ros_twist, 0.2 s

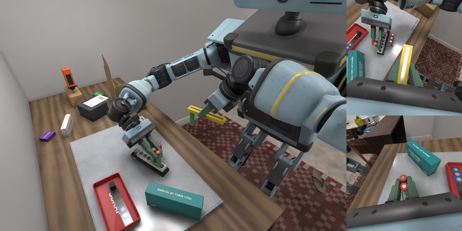R 524 -124 105, -24 80 -56, 96 29 1, 17. L 360 -68 241, 17 -55 -82, -96 -28 -1, 24. Base. Camera 736 298 591, -46 -68 -57, -81 58 -3

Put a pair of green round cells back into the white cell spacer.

right_twist: {linear: {x: -0.015, y: 0.016, z: -0.005}, angular: {x: 0.00, y: 0.00, z: 0.00}}
right_gripper: {position: 0.011}
left_twist: {linear: {x: 0.000, y: 0.000, z: 0.000}, angular: {x: 0.00, y: 0.00, z: 0.00}}
left_gripper: {position: 0.015}
cmd_vel: {linear: {x: 0.000, y: 0.000}, angular: {z: 0.00}}
